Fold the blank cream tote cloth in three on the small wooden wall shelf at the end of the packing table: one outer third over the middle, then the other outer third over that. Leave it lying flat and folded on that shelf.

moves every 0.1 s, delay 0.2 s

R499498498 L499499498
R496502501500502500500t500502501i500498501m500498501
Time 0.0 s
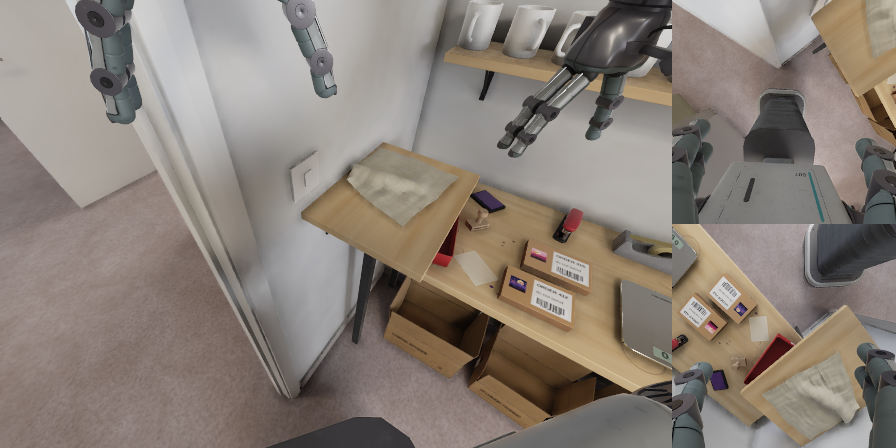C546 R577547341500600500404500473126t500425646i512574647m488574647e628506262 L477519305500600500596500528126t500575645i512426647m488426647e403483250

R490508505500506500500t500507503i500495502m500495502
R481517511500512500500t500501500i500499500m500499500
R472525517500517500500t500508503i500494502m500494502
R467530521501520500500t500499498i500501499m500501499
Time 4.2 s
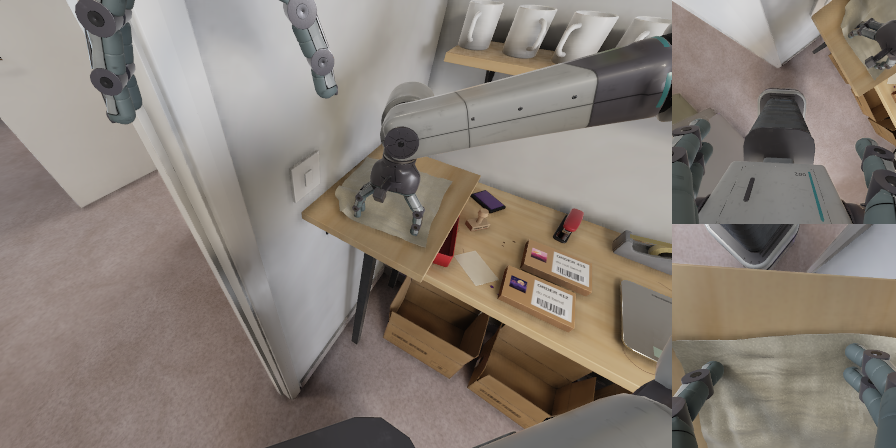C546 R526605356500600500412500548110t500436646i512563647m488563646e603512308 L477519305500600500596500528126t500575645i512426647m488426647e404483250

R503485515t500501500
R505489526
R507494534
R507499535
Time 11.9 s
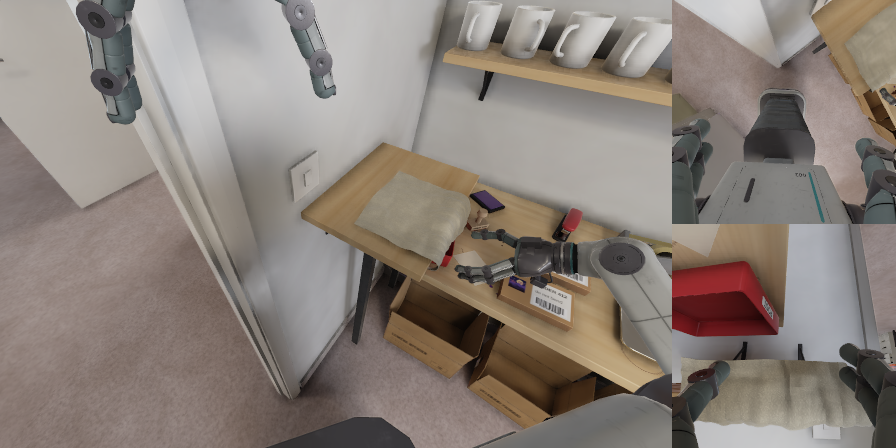C546 R576621347431554549447508416100t500441646i512558647m488559647e620606224 L477519306500600500596500528126t500575645i512426647m488426647e403483251

R471510518m500501500
R472501518
R481494511
R498486500
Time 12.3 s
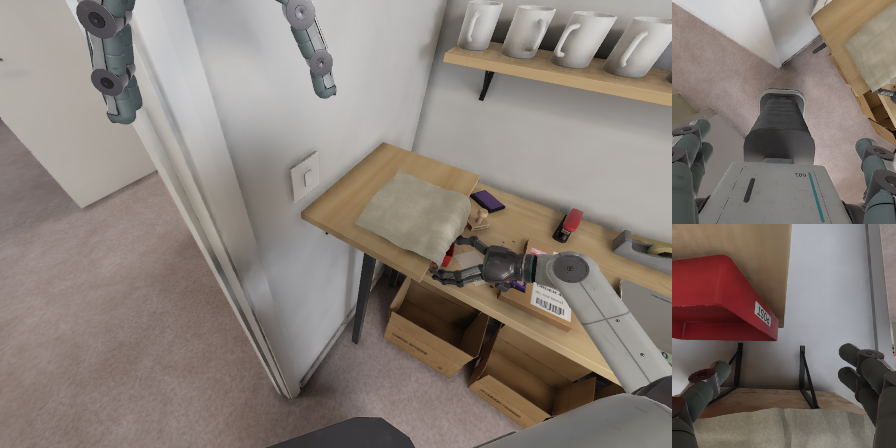C546 R565633354427545551446509416100t500441646i512558647m488559647e616612227 L477519306500600500596500528126t500575645i512426647m488426647e403483251

R511478490
R516474486
R516471487500499498500t500498500i500503500m500502500
R512467490501498496500e509490498
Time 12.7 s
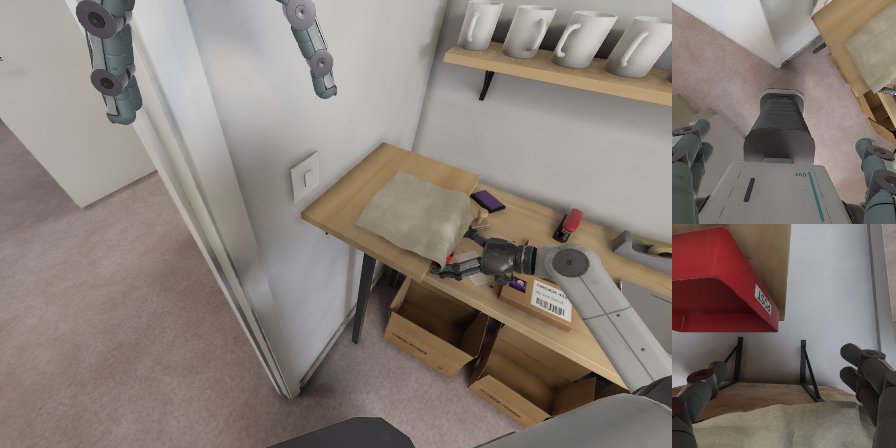C546 R566627354428546552446509416102t500440646i512559647m488560647e617612229 L477519305500600500596500528126t500575645i512426647m488426647e404483250

R507463493503497496500t500496500i500504500m500504500e510490502
R503460497503497496500t500496500i500504500m500504500
R499460500502498496500t500496500m500504500
R493462503500499497500t500495500i500505500m500505500
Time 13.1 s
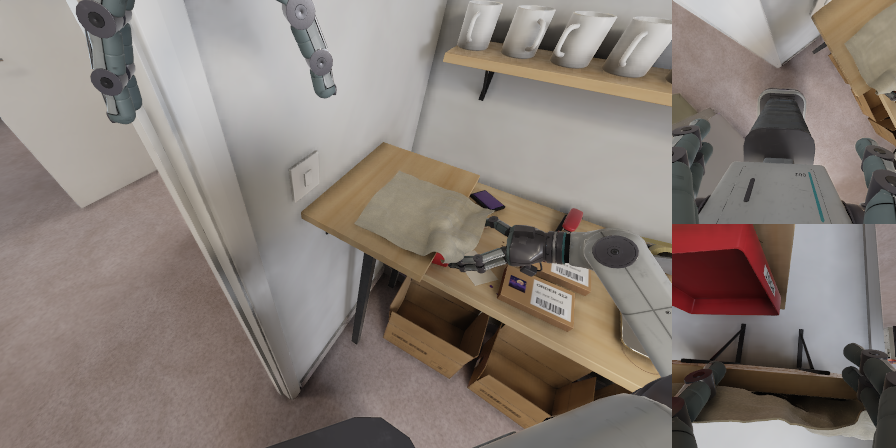C546 R571613350428548551449514415109t500437646i512562647m488562647e620608227 L477519306500600500596500528126t500575645i512426647m488426647e403483251

R484468509497500496500t500497500m500503500
R470479519494501493500t500495500i500505500m500504500
R460489527492501490500t500497500
R458493528491500488500e520462569
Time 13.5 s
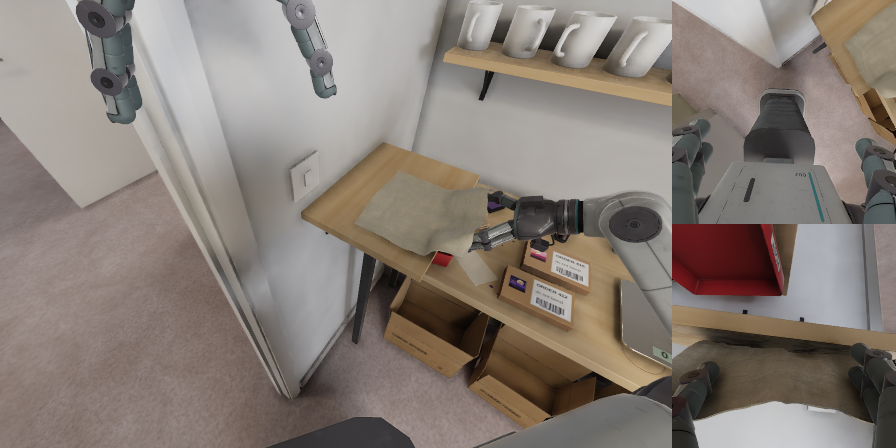C546 R568600353430552549451515414118t500432646i512567647m488568647e626603235 L477519306500600500596500528126t500575645i512426647m488426647e403483251

R462494525490500487500t500503500i500498500m500498500e511461571
R476495515492501489500t500506501i500498501m500497501e506466550
R488496506494502492500t500513502i500492502m500492502e504471530
R494496501495502494500t500501500i500501500m500499500
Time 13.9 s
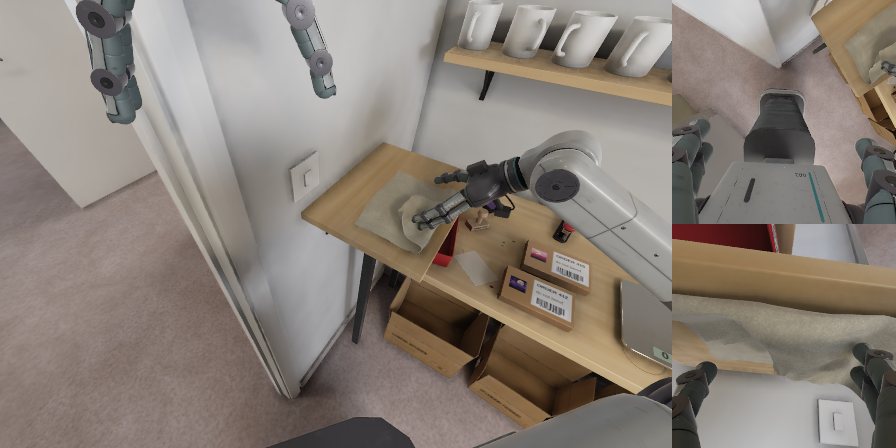C546 R550597365443572540453511412121t500430646i512569647m488569647e635587263 L477519306500600500596500528126t500575645i512426647m488426647e403483250

R493496501495501494500t500505501i500495501m500495501
R494497502495501493500t500494498i500502498m500503498e504453519
R499497504495502493500t500501500i500499500m500499500e504436515
R497497504494502493500t500497499i500502499m500501499e497412515
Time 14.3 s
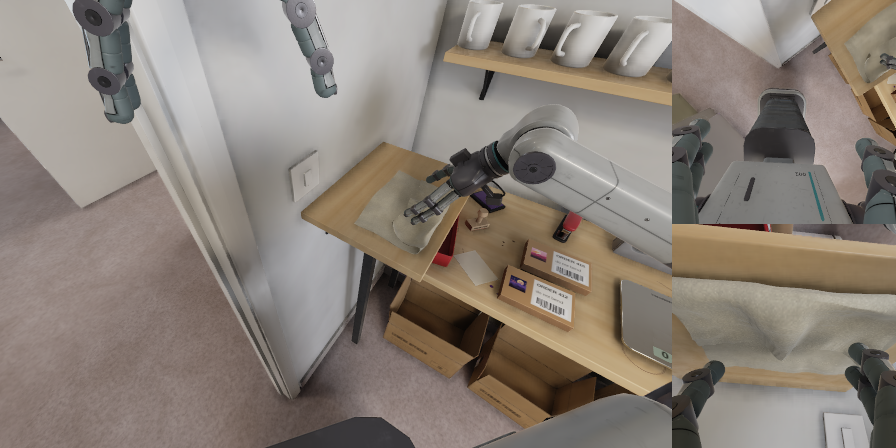C546 R547596367452580535452509413111t500437647i512566648m488564648e637571275 L477519305500600500596500528126t500575645i512426647m488426647e403483250

R492498502491503490500t500501500e483406523
R489496503490503488500t500505500i500497500m500497500e471425530
R489497503489503486500t500500499i500497499m500499499e467447532
R490497505486504483500t500500499i500497499m500499499e457452537
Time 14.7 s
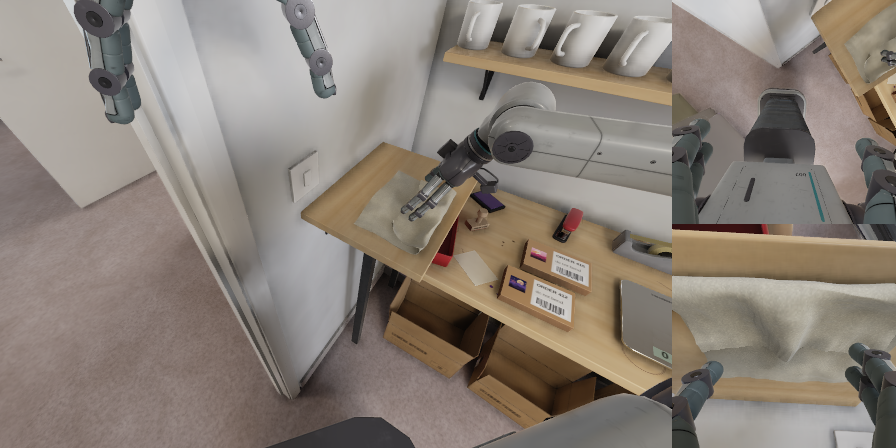C546 R546596368465590527449506414113t500435646i512567647m488565647e635538282 L477519305500600500596500528126t500575645i512426647m488426647e403483250

R489497507483506480500t500501500i500499500m500498500e443451541
R489497505485505483500t500499500i500500499m500501500e445463535
R491498503490503487500t500499500m500500501e459479524
R496497501495502493500m500501500
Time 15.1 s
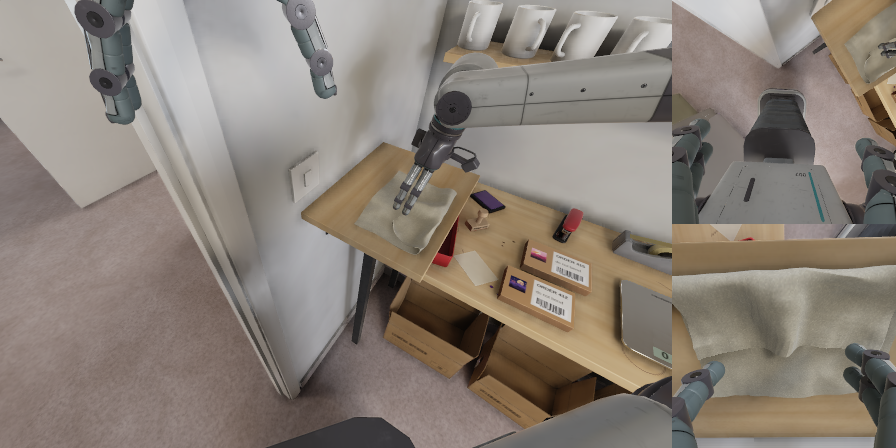C546 R542596371487599510445502417109t500437646i512563647m488563646e616515298 L477519305500600500596500528126t500575645i512426647m488426647e403483250

hold
Ri500500501
hold
hold
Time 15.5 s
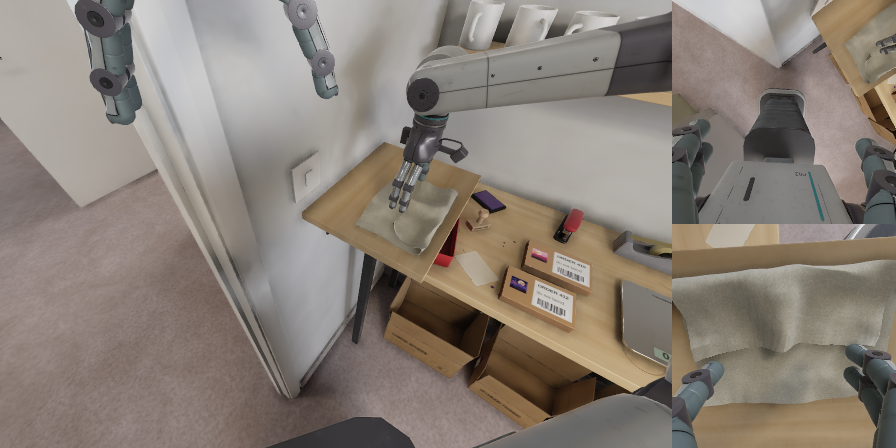C546 R541596371500600500442500419110t500436646i512563646m488563647e605509304 L477519305500600500596500528126t500575645i512426647m488426647e404483250

hold
R498498499
R498497498
hold
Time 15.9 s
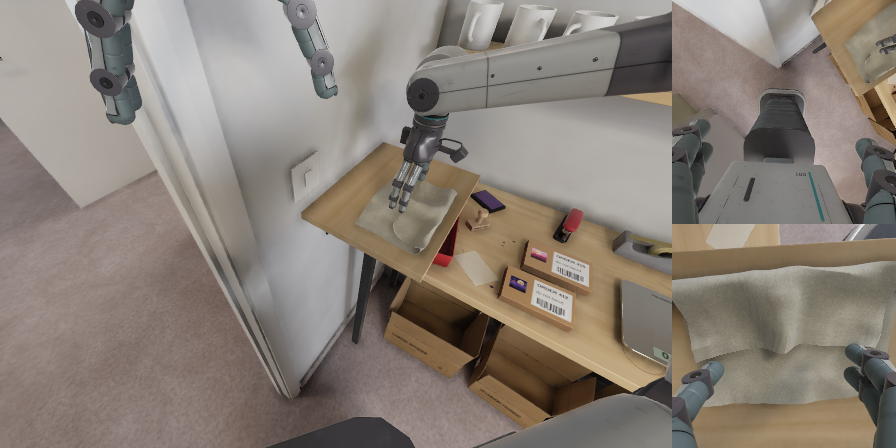C546 R541596371500600500442500418110t500436646i512563647m488563647e605509304 L477519305500600500596500528126t500575645i512426647m488426647e404483250

hold
R499498498
hold
R499499498t500504500i500497500m500496500
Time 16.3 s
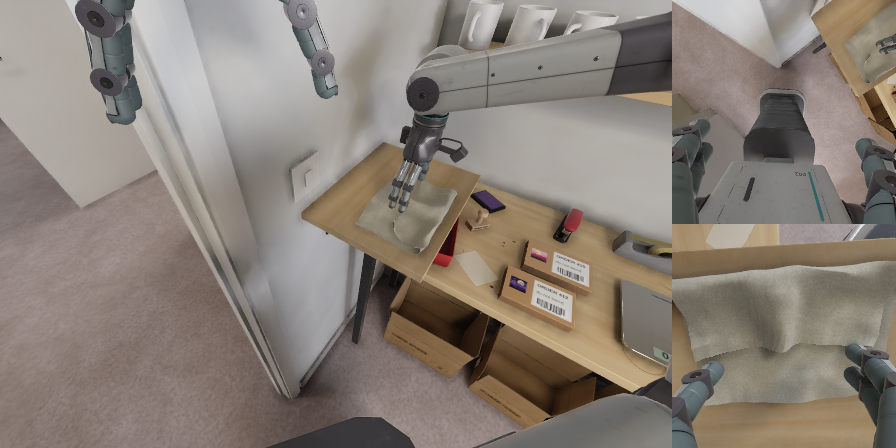C546 R541595371500600500442500418110t500436646i512563647m488563647e605509304 L477519305500600500596500528126t500575645i512426647m488426647e404483250

R500500497t500504501i500498501m500497501
R502502496499500500500t500500499i500501500m500499500
R504504494t500503500i500497500m500496500
R506507492498500501500i500498499
R506508492i500497499
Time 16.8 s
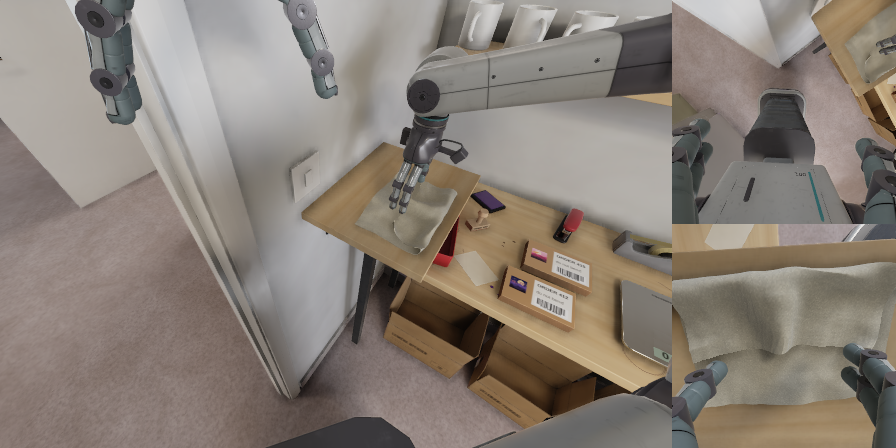C546 R541596371500600500442500418105t500439646i512562647m488561647e606509304 L477519305500600500596500528126t500575645i512426647m488426647e404483250

R505509492499500501500t500503500i500497500m500496500
R503510494i500496500
R501510497t500502500i500496500
R500508498i500498500m500498500
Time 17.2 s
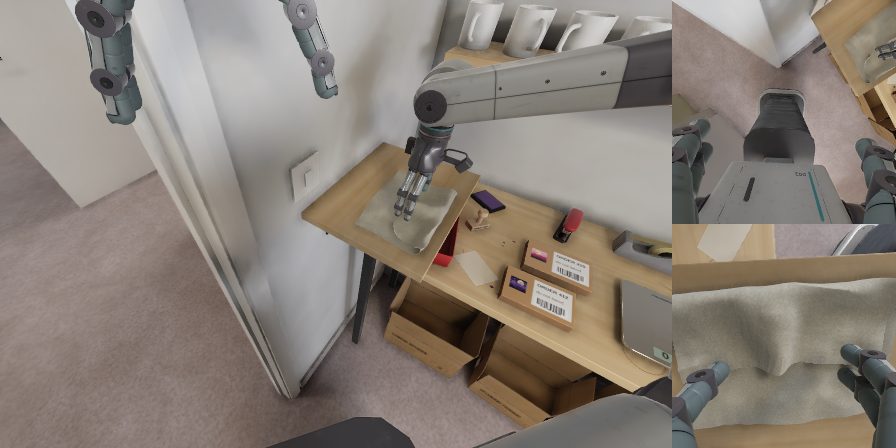C546 R543600368498600498442497418100t500441646i512559647m488557647e609511303 L477519305500600500596500528126t500575645i512426647m488426647e404483250

R499504498t500503500i500497500m500497500
R498501496t500501500i500500501m500499500
R497500494t500497500i500503500m500504500
R496500493t500492500i500510500m500511500
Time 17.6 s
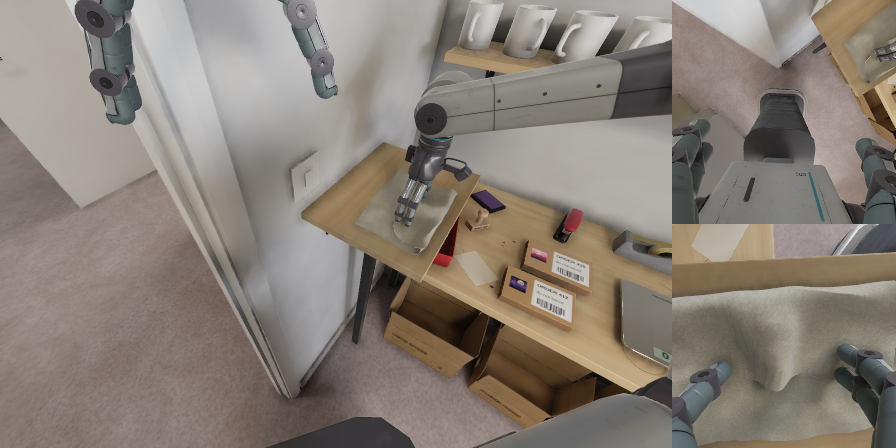C546 R544604367498600498442497418094t500443646i512555647m488554647e609513304 L477519305500600500596500528126t500575645i512426647m488426647e404483250

R496499494t500498500i500504499m500505499
R496499494t500494500i500507500m500507500
R496500494t500497500i500502500m500502500
R496499493500500500500t500492500i500507500m500508500
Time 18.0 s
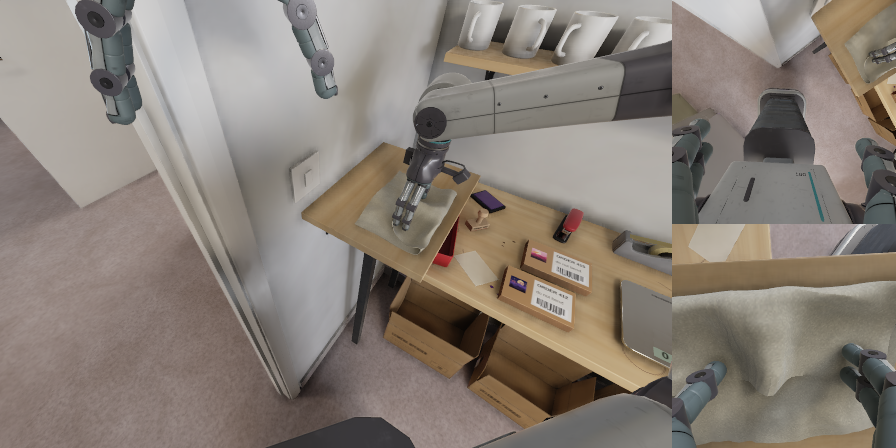C546 R543604366498600498442497418106t500438645i512561647m488561647e609512304 L477519305500600500596500528126t500575645i512426647m488426647e404483250

R496500494t500488499i500509500m500511500
R497501496501500499500i500509500m500509500
R498502498502500499500t500496500i500506500m500506500
R499501499501500499500t500501501
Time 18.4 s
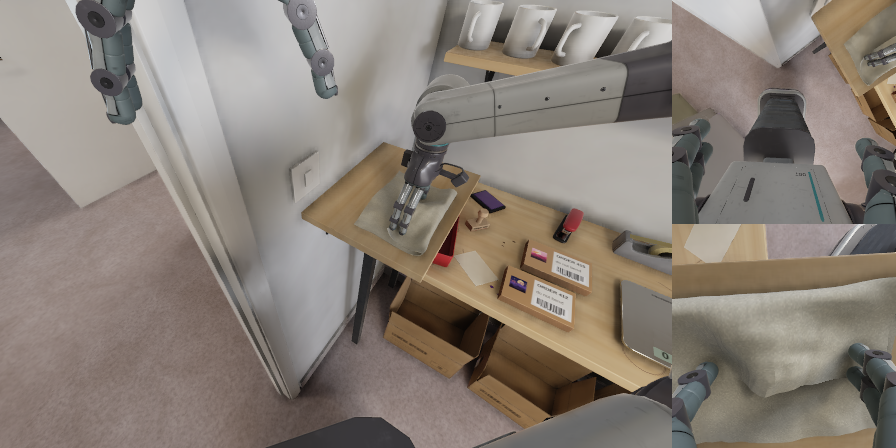C546 R541604363499600498442498418122t500429645i512568647m488568647e609512303 L477519305500600500596500528126t500575645i512426647m488426647e404483250

Rt500504502
Rt500504502i500501500
Rt500504502
R500501499500502500500t500505502
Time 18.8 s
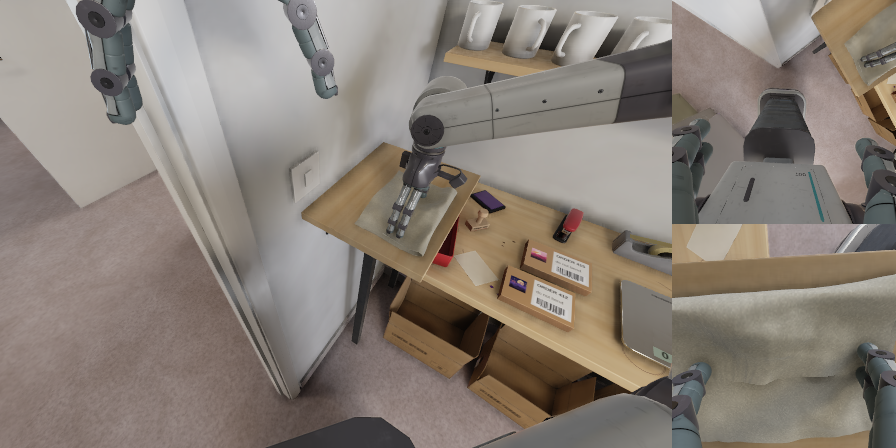C546 R541605364500600500442500418126t500424645i512574647m488575647e608511303 L477519305500600500596500528126t500575645i512426647m488426647e404483250

R501501503500509500500m500499500
R502501508500518500500
R504502512500528500500
R504502514499537500500i500499500m500499500
